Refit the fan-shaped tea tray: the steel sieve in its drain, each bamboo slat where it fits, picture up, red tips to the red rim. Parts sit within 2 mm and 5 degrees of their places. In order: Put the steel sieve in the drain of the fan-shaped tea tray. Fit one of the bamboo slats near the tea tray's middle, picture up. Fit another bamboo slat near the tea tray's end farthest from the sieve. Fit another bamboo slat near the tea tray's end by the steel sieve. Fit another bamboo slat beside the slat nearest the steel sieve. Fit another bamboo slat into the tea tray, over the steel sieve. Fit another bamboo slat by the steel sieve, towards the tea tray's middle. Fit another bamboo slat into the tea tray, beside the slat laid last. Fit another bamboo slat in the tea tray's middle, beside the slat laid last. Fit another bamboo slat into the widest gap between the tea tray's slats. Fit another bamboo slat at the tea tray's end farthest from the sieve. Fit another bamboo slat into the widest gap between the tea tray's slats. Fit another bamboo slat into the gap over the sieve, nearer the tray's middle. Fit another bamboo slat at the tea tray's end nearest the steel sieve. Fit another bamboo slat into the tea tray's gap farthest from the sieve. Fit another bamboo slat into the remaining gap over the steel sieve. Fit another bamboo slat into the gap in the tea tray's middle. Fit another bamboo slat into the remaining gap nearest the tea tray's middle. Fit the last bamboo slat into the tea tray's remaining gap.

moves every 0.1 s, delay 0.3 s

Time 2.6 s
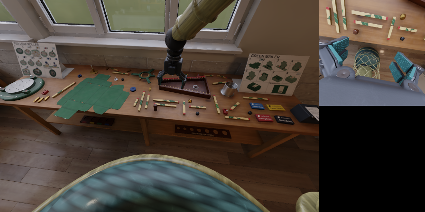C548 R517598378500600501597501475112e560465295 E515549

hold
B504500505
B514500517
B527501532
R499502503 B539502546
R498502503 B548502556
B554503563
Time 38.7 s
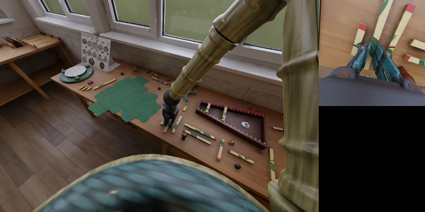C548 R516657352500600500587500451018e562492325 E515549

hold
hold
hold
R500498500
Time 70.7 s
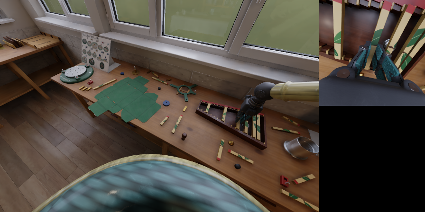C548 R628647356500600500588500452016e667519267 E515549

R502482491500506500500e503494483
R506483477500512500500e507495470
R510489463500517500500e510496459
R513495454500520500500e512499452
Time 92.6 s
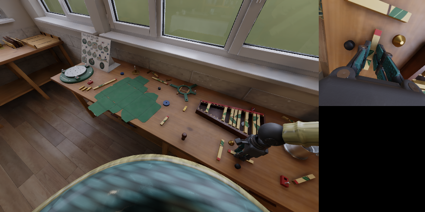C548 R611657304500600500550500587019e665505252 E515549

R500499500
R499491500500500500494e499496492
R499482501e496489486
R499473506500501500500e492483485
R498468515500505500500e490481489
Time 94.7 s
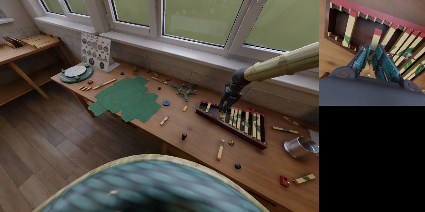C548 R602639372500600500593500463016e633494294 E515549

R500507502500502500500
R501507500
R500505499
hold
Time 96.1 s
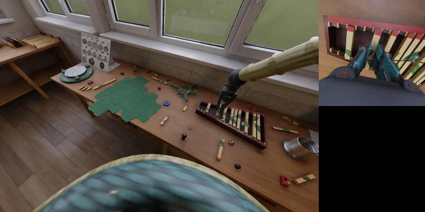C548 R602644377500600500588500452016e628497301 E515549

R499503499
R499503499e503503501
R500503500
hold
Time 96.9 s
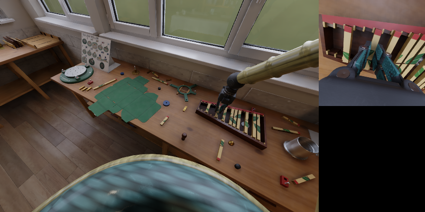C548 R602647377500600501588500452016e628499303 E515549

R499495500
R498487500
R489483499
R475485497500501500500
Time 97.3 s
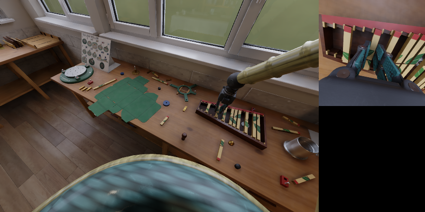C548 R602647377500600501588500452019e628499303 E515549

R462490496499502500500e477487506
R453495495e471489512
R450499494500502500500e466489515
R448500494500502500500e464490515
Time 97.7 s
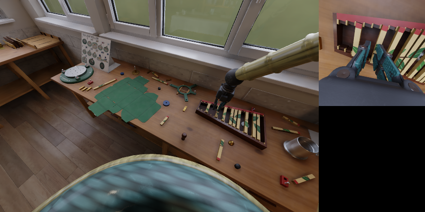C548 R595641376500600501587500451019e625494302 E515549

R448500494500502500500e464492514
R448500494500502500500e463492513
R448499495500502501500
R448499494500502501500
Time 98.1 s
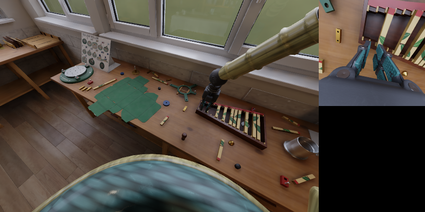C548 R572640373500600500586500448019e610489307 E515549

R449499494e462495511
R449500495500502500500e463497510
R449500495
R450501494500502501500
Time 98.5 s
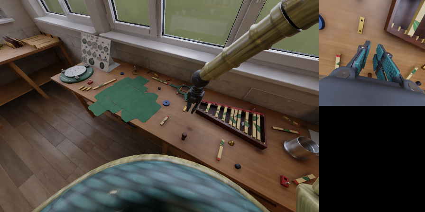C548 R546640370500600501584500446019e587485314 E515549

R455502495500502501500
R462506496
R470510497500501501500e478507509
R478514497e482509510
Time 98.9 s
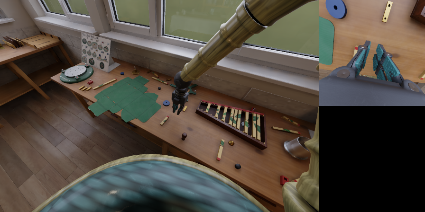C548 R525641367500600500582500443019e569484317 E515549

R486515498500501500500e485510510
R493515499e489510509
R497514499e492509508
R500512500e495507506
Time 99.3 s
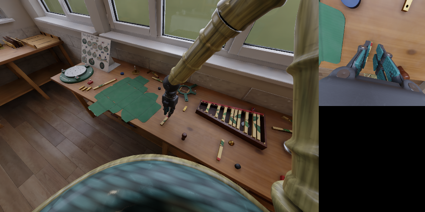C548 R514646366500600500581500442019e560487321 E515549

R500508500e497505504
Re498502502
R500500500
hold
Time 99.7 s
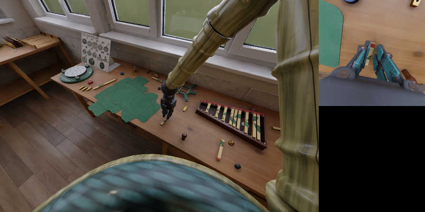C548 R514652365500600500581500442019e557491324 E515549

hold
R500500500
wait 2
R499504500
R498508500
R499510500500501500500
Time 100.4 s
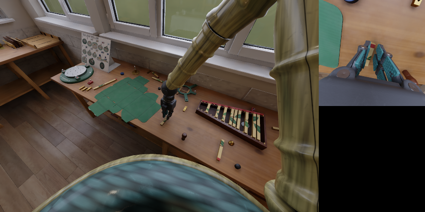C548 R514652366500600500581500442019e557491324 E515549

R500508500
R500505500
R500503500
hold
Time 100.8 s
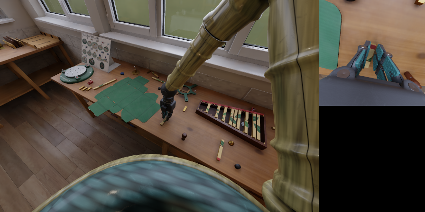C548 R513655365500600500581500441019e555493325 E515549

R500501500
R500500500500500500491
hold
hold
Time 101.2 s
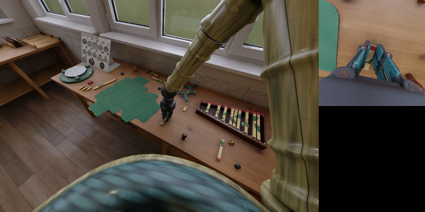C548 R513657366500600500581500441019e554494326 E515549

hold
R500499500500500500494
R500491500
R501482500
R505473502
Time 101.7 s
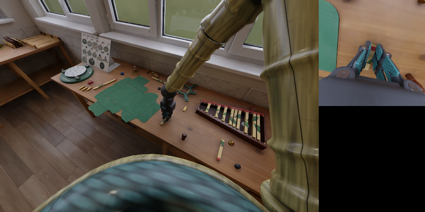C548 R513657366500600500581500441016e554494326 E515549

R513468505
R527471511499498500500e541489487
R539478516499497500500e549496490
R546486520500498500500e547501493
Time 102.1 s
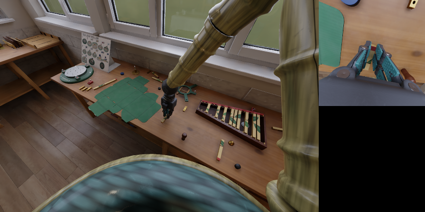C548 R516646367500600501581500441016e561487321 E515549

R548493520500498500500e543505495
R548497519500497500500e540508497
R548500520500497500500e538510497
R548500520500497499500e536511497
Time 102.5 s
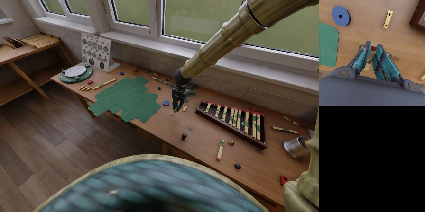C548 R532639374500600500583500444016e577486318 E515549

R548500520500497499500
R547500519
R545500519501498500500
R540500517501497500500e527513495
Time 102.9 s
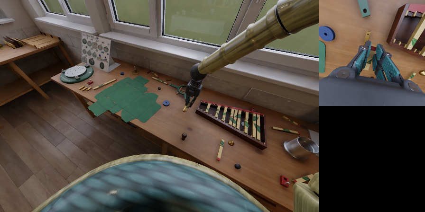C548 R554639383500600499585500448016e595491316 E515549

R533501513500498499500e522512497
R525503510500499499500
R518504508500499499500
R510506505
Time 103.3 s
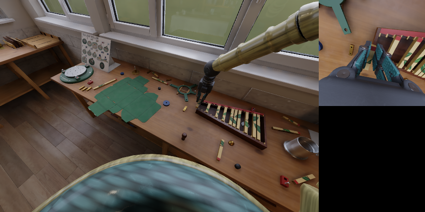C548 R573639391499600500587501451016e610496314 E515549

R505506502
R501507500
R500507500
R500505500
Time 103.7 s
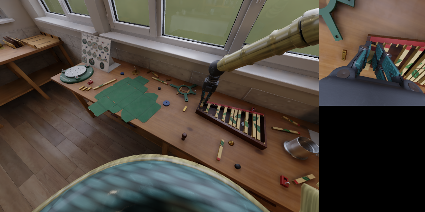C548 R580641394500600500588500452016e614500315 E515549

hold
hold
hold
hold
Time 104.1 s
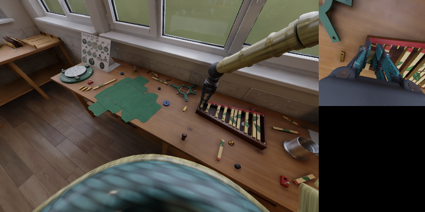C548 R580643394500600500588500452016e614502316 E515549

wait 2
R499502500501499500500
R499505500
R499506500
R500505500
R500504500
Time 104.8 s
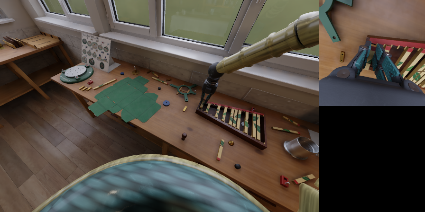C548 R580644394500600500588500452016e614502316 E515549

R499504499
R499504499
R499505500
R499505500
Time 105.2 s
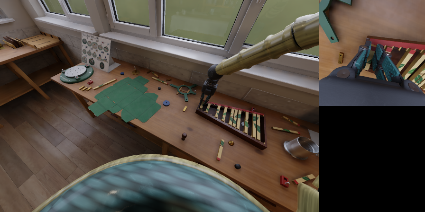C548 R580646394500600501588500452016e613503317 E515549

hold
hold
hold
R500500500500500500500
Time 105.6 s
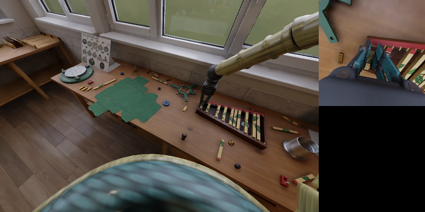C548 R580647394501600501588500452016e613503318 E515549

hold
hold
hold
R499500500500500500510
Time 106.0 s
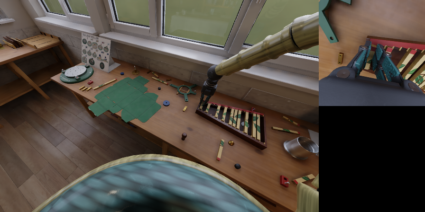C548 R580647394501600501588500452016e613502317 E515549

R499500500500500500503
hold
R500495500
R500490500
R499483500499500501500
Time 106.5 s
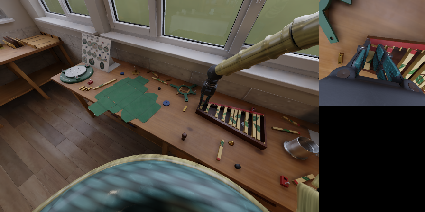C548 R580647394501600501588500452025e613502318 E515549

R499477500
R500481500
R500490500
R500497500
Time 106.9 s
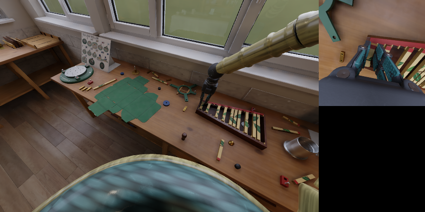C548 R580641394500600500588500452019e614499314 E515549

hold
hold
hold
R501497499
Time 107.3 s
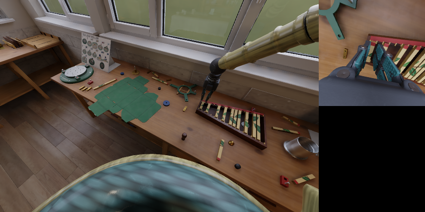C548 R580637394500600500588500452019e614498313 E515549

R503495497e506499495
R506499495
R507506494
R505513496
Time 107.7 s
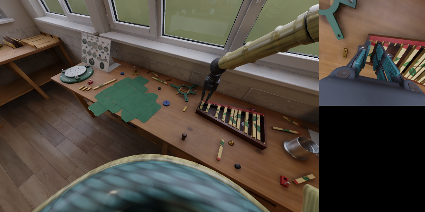C548 R580637394500600500588500452019e614497313 E515549

R502516498
R501514499
R500511499
R500509499
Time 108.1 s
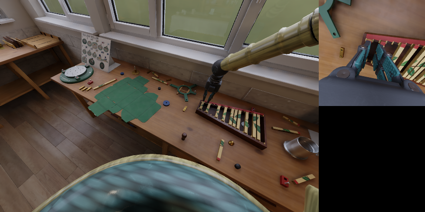C548 R583640392500600500588500452019e616499313 E515549

R500507500
R499503500
R499502498
R499502498
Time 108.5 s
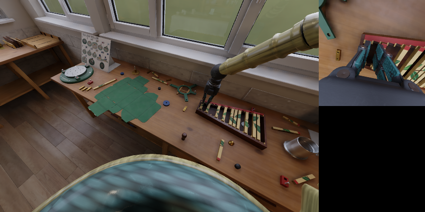C548 R583645392500600500588500452019e616501315 E515549

R499503497
hold
R499500500
hold
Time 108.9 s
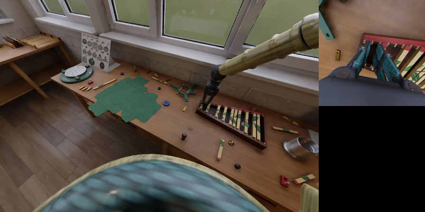C548 R583645391500600500588500452019e615501315 E515549

hold
R500494500
R500489500
R500484499e504494492
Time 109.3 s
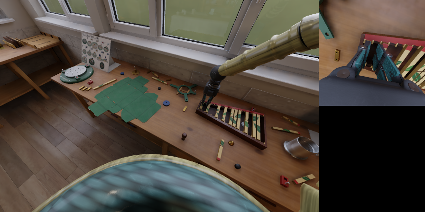C548 R583646391500600500588500452019e615501315 E515549

R500482499e505493491
R500486500
R499491501
R499495501
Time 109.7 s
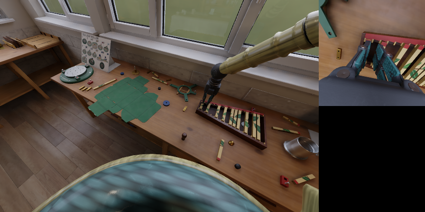C548 R583641391500600500588500452019e616499313 E515549

hold
hold
hold
B500500501
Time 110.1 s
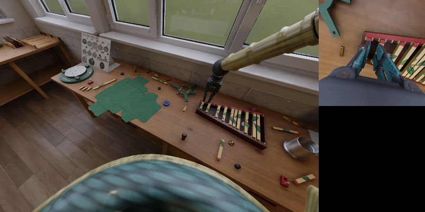C548 R583637391500600500588500452019e617497311 E515549

B502500509
B506500525
R498501502 B511500540
R497501502 B514501550
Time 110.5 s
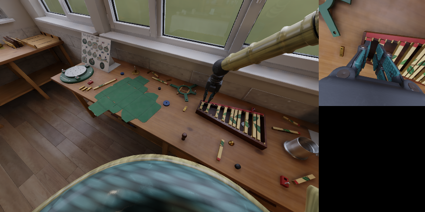C548 R583637391500600500588501452019e616497311 E515549

B515501556
R499499500 B516501558
B515501557
B513500550
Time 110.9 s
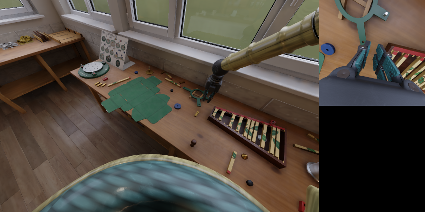C549 R582637391500600500588500453019e618497307 E515549

B510500538
R501498498 B506500524
hold
R502500498
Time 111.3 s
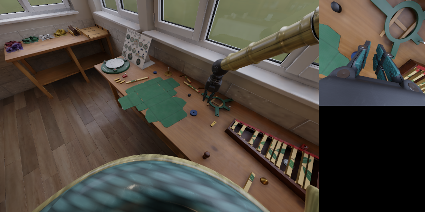C549 R582637391500600500588500452019e617497308 E515549

hold
hold
hold
R499499500
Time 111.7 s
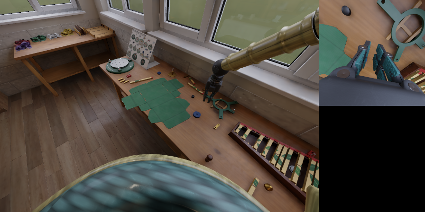C548 R583637391500600500588500452019e616497311 E515549

hold
hold
hold
E494500
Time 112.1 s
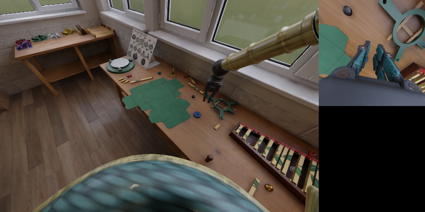C548 R583637391500600500588500452019e616497311 E515549

E473500
E443500
E415500
E403500
E412500
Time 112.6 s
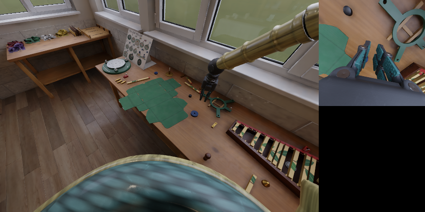C548 R567637398500600500592500461019e608497322 E509549

E440500
hold
hold
hold
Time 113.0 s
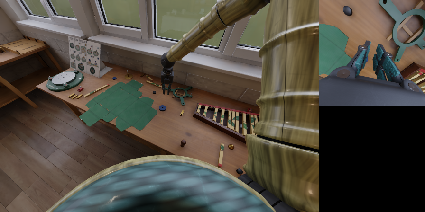C548 R506637410500600500600500495019e571497352 E489549

hold
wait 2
R496497504500498500503
R491494511501496499500
R484496520502494498500
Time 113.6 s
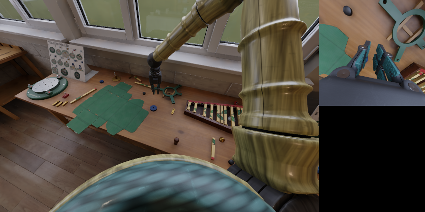C548 R493637410500600500600500502019e562497357 E485549

R478499528502491498500
R472501535502488497500e478522515
R468500540503486497500e474526516
R467500542503486497500e470526515
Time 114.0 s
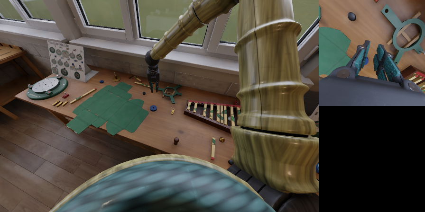C548 R489635415501600501600499508022e559498358 E485549

R467500541503486496500e468527514
R466500541503486496500
R467501542503486497500
R467500543503485496500
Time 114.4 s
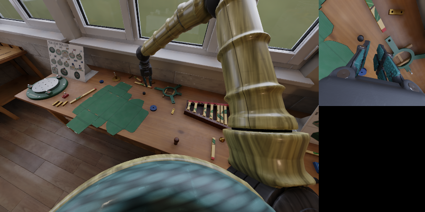C548 R474635434506600505595493530022e544512366 E485549

R466501542503485496500
R466503541503486496500e462544508
R469506541503486496500
R473510538502487496500
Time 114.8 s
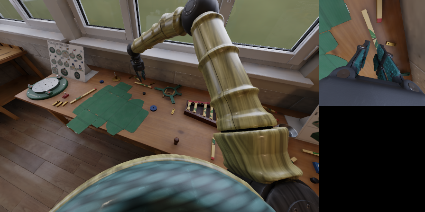C548 R459635452510599510586486550022e527528371 E485549

R477515534502489496500
R484523527502490496500
R491528522502492497500
R497526514502495498500
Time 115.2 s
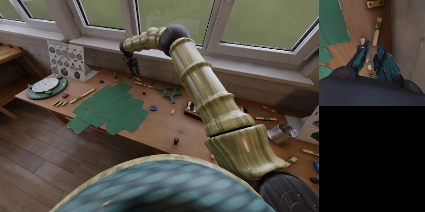C548 R448638467514598514575481564022e514545372 E485549

R501521507
R502511503
R501504501
R500501500
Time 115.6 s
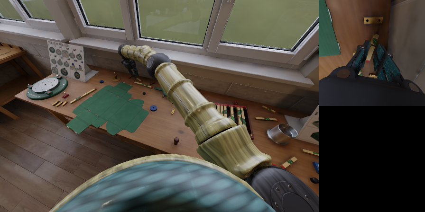C549 R443649477516597516566477572022e500569369 E485549

hold
hold
hold
hold
